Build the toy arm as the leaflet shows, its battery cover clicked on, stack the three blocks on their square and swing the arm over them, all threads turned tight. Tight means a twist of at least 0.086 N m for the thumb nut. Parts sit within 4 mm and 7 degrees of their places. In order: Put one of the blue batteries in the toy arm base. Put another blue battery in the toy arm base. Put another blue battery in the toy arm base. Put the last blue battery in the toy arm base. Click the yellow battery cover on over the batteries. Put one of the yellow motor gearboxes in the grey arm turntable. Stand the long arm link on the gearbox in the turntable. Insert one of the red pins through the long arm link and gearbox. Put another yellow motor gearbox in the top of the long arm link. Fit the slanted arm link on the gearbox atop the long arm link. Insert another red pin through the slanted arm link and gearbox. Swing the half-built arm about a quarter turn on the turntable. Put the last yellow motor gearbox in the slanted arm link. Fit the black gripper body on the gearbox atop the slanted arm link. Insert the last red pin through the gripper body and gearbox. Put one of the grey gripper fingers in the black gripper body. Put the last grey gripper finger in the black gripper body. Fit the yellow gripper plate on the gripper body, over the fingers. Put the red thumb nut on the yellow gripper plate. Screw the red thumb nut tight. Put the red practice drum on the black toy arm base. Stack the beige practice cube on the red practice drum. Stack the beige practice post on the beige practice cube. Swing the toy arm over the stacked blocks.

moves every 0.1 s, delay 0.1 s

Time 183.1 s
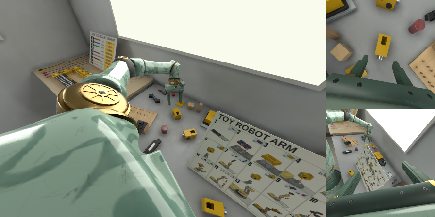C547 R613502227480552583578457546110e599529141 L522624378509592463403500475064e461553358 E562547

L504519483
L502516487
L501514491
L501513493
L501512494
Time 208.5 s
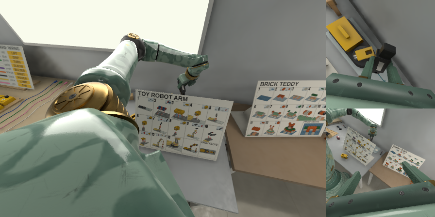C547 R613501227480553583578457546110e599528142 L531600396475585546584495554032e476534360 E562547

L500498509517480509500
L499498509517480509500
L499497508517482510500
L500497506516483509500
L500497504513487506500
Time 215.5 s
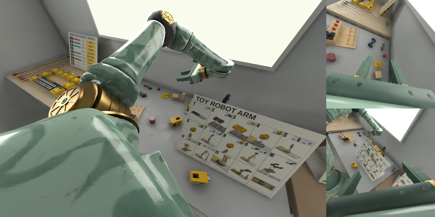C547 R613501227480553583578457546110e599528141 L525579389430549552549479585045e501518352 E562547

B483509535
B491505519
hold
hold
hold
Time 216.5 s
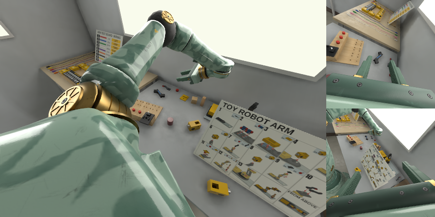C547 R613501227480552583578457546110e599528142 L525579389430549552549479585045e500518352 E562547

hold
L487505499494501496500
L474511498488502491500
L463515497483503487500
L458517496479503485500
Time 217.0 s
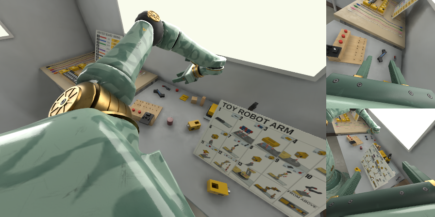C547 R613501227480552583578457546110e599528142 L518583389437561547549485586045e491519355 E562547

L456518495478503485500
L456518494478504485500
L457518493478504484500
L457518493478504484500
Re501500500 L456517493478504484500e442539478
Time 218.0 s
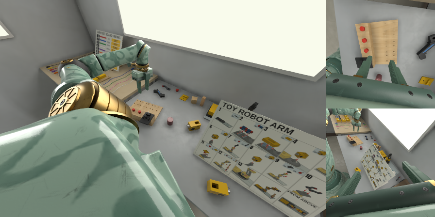C547 R613501227480552583578457546110e599529142 L473600383494599487565514575045e422549342 E562547

L458513494484505479500
L458512494484505479500e491503490
L458511495485505480500e498501498
L462510495486505481500
L470507496489504486500
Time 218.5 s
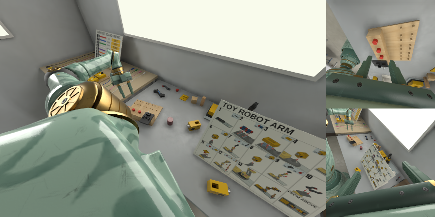C547 R613501227480552583578457546110e599529142 L447608380533583455576505565045e414552333 E562547

L479504498493503490500
L489502499496502495500
hold
hold
hold
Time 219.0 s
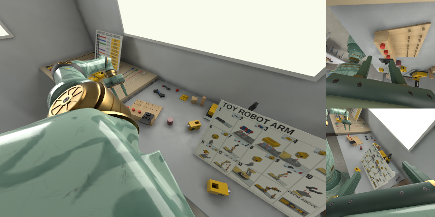C547 R613501227480552583578457546110e599529142 L440609379541573446579500561045e418549339 E562547

hold
L499500500
hold
L499500500
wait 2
L503510497501500500491
L506521493
L507526492501501499500
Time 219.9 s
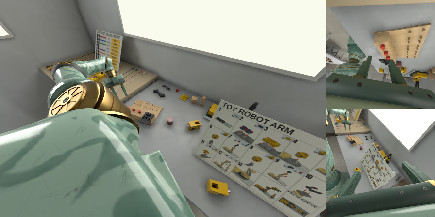C547 R613501227480552583578457546110e599529142 L440612378541574447579501561045e418550338 E562547

L508526492e500519494
L507522492501500500500e498517492
L506517492
L505513492501500500500
L505510493
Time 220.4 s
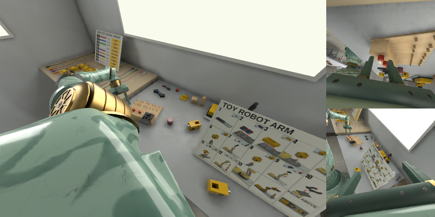C547 R613501227480552583578457546110e599529142 L444624374541574447580500560036e418558335 E562547

L503506496
hold
L500502499
hold
hold
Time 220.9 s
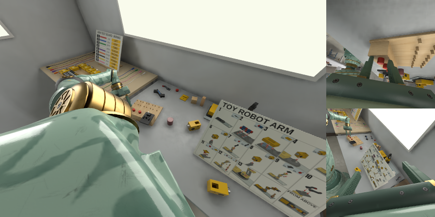C547 R613501227480552583578457546110e599529142 L445627372541574447580499560036e417560334 E562547

L501500498
L501499498
hold
hold
L500499500500500500497
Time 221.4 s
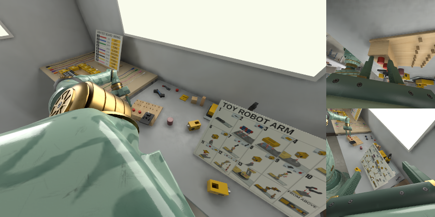C547 R613501227480552583578457546110e599529142 L446627372541575447580499560036e416560333 E562547

hold
L500499500500500500497
hold
L500500499500500500497
hold
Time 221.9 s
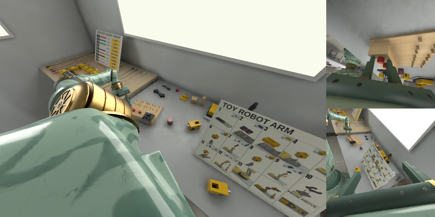C547 R613501227480552583578457546110e599529142 L446626372541575447580499561027e416560333 E562547

L499499500500500500497
L499499500
L500500500500500500497
hold
L500499500500500500497
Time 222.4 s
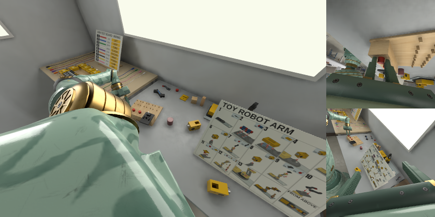C547 R613501227480552583578457546110e599529142 L446626372541575447580499561021e416560333 E562547

hold
L500500500500500500497
hold
L500498500
L500488499
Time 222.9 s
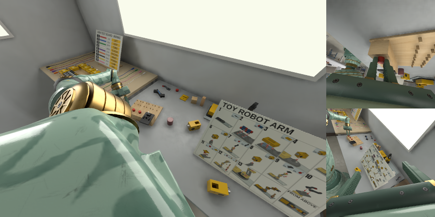C547 R613501227480552583578457546110e599529142 L446626372541575447580499561017e416560333 E562547

L500478499
L501473499
L505472500501501499500
L514473500505505495500e493496492
L524474499509508492500e494503492
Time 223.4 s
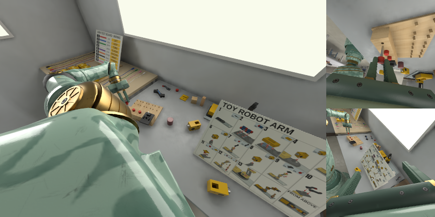C547 R613501227480552583578457546110e599529142 L448614372541575448580497559017e413554331 E562547

L530473498510509491500e495503492
L532473498511509490500e497503495
L533473499511509489500e500506498
L533472499511510489500e502506500
L533471498511510490500e503506501
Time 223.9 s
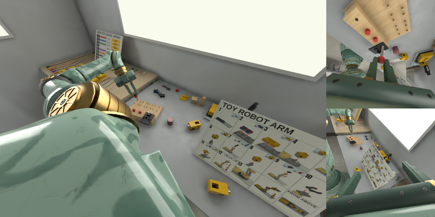C547 R613501227480552583578457546110e599529142 L463600371546578456586474543017e411557328 E562547

L533471498511509490500
L533472499512509489500
L534471499512510489500
L533472498511510490500
L534471498512510490500e511503511
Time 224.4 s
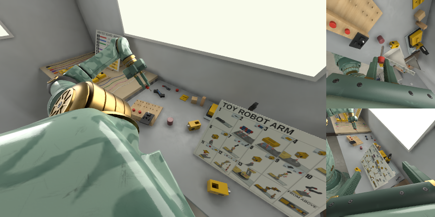C547 R613501227480552583578457546110e599529142 L483583370554577466584448515017e414558331 E562547

L533472498512509490500e513504512
L533472499513509492500
L532472499514509493500
L532471499514509493500
L532471498514509493500
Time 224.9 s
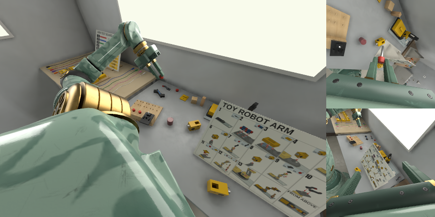C547 R613502227480552583578457546110e599529142 L502567370559576475576436485017e421557338 E562547

L533471498514509493500
L533472499515509494500
L533472499515509494500
L533471499514510493500
L532471499514510493500
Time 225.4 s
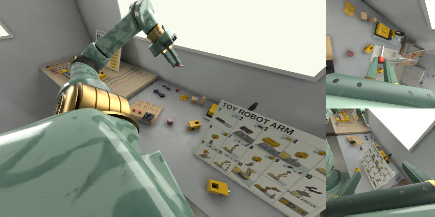C547 R613502227480552583578457546110e599529142 L518553369564575484565437458017e429548347 E562547

L532472499514509493500
L530474499513508494500
L523479499510506495500
L516485499507504496500
L508492500504502498500
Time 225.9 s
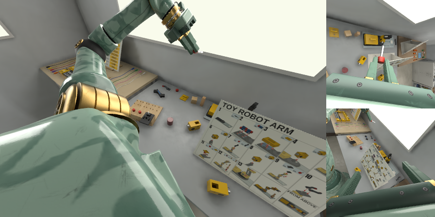C547 R613502227480552583578457546110e599529142 L536538369570571491548444432017e438536353 E562547

L502497500
L499499500500500499500
hold
hold
B501500494
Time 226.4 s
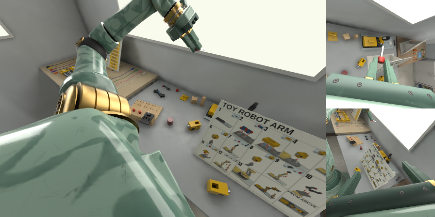C547 R613501227480552583578457546110e599529142 L537537369571570492547445430017e439535353 E562547

B503500484
L501500499 B505500473
B507500463
B509500453
B511500445
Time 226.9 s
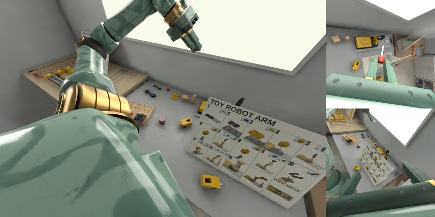C547 R613501227480552583578457546110e600529144 L537537369571570492547445431017e436535352 E562547

B512500437
B513500430
B514500427
B515500424
B515499423
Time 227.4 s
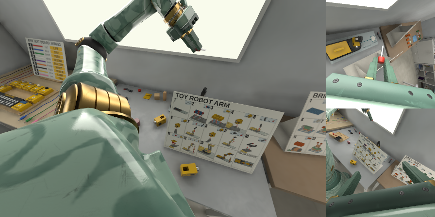C547 R613501227480552583578457546110e599529142 L537537369571570492547445431017e439535353 E562547

B515499422
B514500426
B513500429
B512500435
B511500444
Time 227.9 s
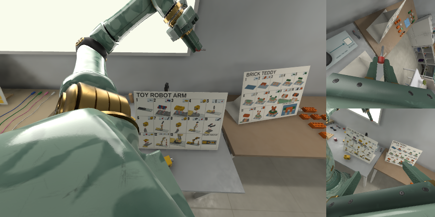C547 R613501227480552583578457546110e600529144 L537537369571570492547445431017e435535352 E562547

B510500450
B508500460
B506500470
B503500482
B501500493
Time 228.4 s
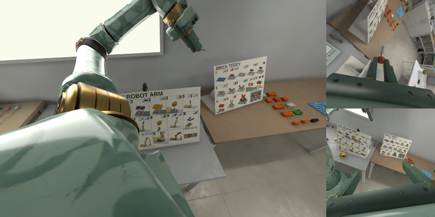C547 R613502227480552583578457546110e599529143 L537537369571570492547445431017e438535353 E562547

hold
hold
hold
hold
hold
L495509503498494504500
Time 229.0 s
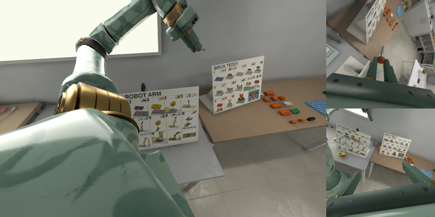C547 R613502227480552583578457546110e599529142 L537537369571570492547445431017e439535353 E562547

L491520507496487509500
L488528509495482513500
L486532510494479516500
L484534511494477517500
L483534511494477516500
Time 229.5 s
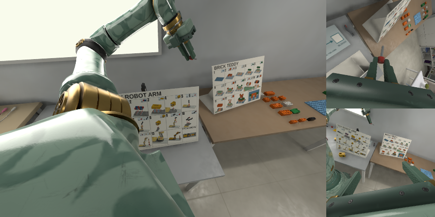C547 R613501227480552583578457546110e599529142 L532549372557582502572451450017e439536353 E562547

L483534511494477516500
L483533510494477517500
L483533509493477517500
L483533509493477517500
L483532509494477517500
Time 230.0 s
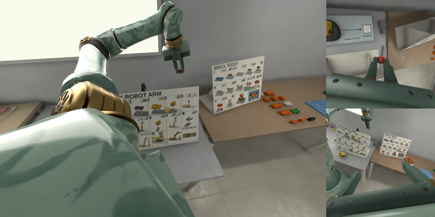C547 R613501227480552583578457546110e599529142 L524566378529595510595472489017e442535354 E562547

L483532508495477516500
L484532509499477515500
L484531510504478514500e513496505
L483531510508478514500e513497504
L483531511511478514500e515497505
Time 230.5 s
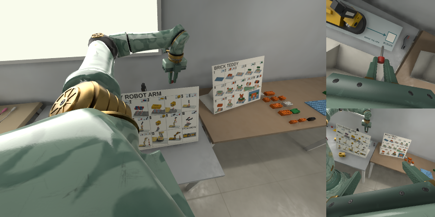C547 R613502227480552583578457546110e599529142 L514587384493599508593503538017e449533357 E562547

L483531511513478514500
L484529511513478513500
L483530510513478513500
L484529509513478513500
L484529509513478513500
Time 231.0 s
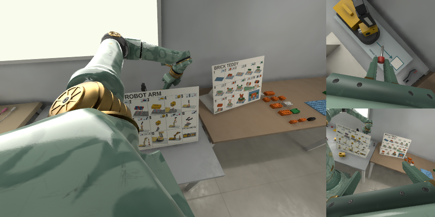C547 R613501227480552583578457546110e599529142 L506602389464591519569512572017e460533359 E562547

L484529509512478514500
L484528508512479513500
L486526507512481512500
L489521505509485509500
L493514503506489506500
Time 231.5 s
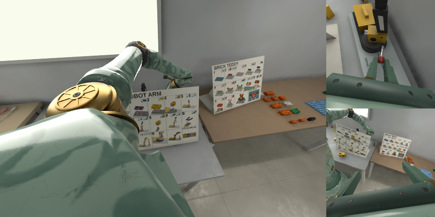C547 R613501227480553583578457546110e599529142 L496620394432572516527504596017e479541360 E562547

L496506501504494503500
hold
L500500500
hold
L498500500
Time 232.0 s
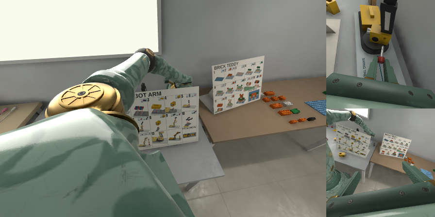C547 R613501227480552583578457546110e599529142 L494624395426567513516499599017e484545359 E562547

L491499502
L484499504499500499500
L483499504499499499500
L486500503
L490500502
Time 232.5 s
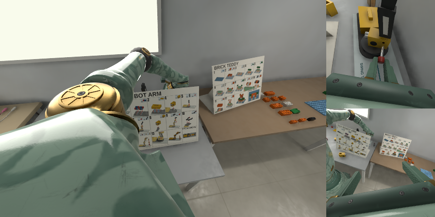C547 R613501227480552583578457546110e599529142 L489624397427567512516500599017e479544360 E562547

L491499501
L494499500
hold
hold
hold
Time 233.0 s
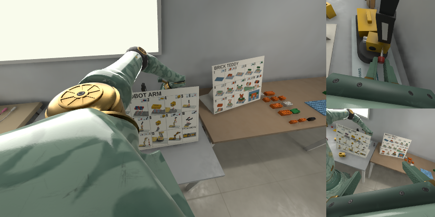C547 R613501227480552583578457546110e599529142 L485624397427567512516500599017e476544360 E562547

L496499500
L493499501
L492499501
L493500501
L493500501
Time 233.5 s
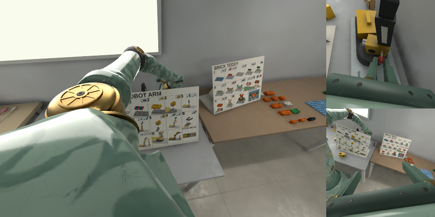C547 R613501227480552583578457546110e599529142 L483624398427567512516500599017e474544360 E562547

L492499501
L492499501
L492499501
L492499501
L493500501
